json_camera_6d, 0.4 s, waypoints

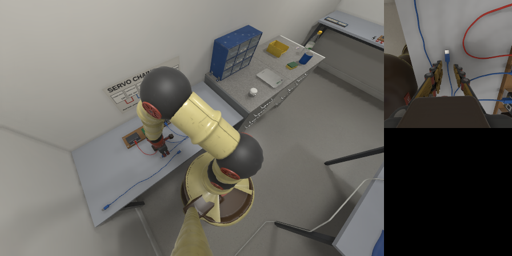R -192 167 898, 0 47 88, -59 -71 38, 32. Base. Camera 1728, 0 -47 -88
{"arm": {"position": [-0.192, 0.167, 0.898], "rotation": [-0.809, 0.520, -0.273, -0.587, -0.714, 0.381], "gripper": 0.032}, "base": [0.000, 0.000, 0.000]}

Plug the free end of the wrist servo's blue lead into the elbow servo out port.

{"arm": {"position": [-0.198, 0.189, 0.926], "rotation": [-0.803, 0.525, -0.281, -0.596, -0.710, 0.376], "gripper": 0.032}, "base": [0.000, 0.000, 0.000]}
